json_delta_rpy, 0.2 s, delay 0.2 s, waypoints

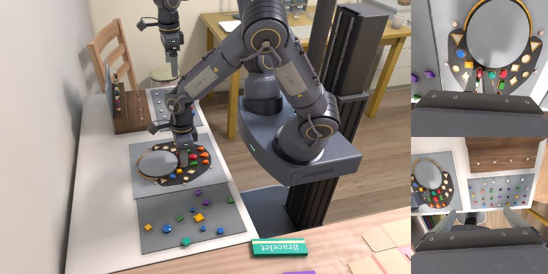R 408 -179 1034, 0 0 -100, 0 -100 0, 110. L 429 89 832, 0 0 -100, -1 -100 0, 13. Camera 555 830 1497, -21 -77 -61, -97 26 0

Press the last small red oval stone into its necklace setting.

{"right": {"position": {"x": 0.1, "y": 0.3, "z": 0.0}, "rotation": {"roll": 0.0, "pitch": 0.0, "yaw": -0.3}}, "left": {"position": {"x": 0.7, "y": 0.5, "z": -3.7}, "rotation": {"roll": -0.1, "pitch": 0.0, "yaw": -0.1}, "grip": 0.00}}
